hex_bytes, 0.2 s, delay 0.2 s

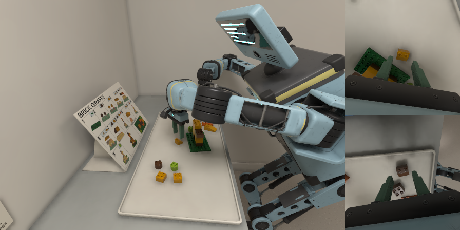R 174 469 1048, 0 100 1, 100 0 2, 44. L 8 469 756, 1 100 1, -53 0 85, 44. Base. Camera 531, -2 44 90, 100 5 0

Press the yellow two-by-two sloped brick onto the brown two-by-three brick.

80080080080080080098B80D7FE8F280080080098C800800800
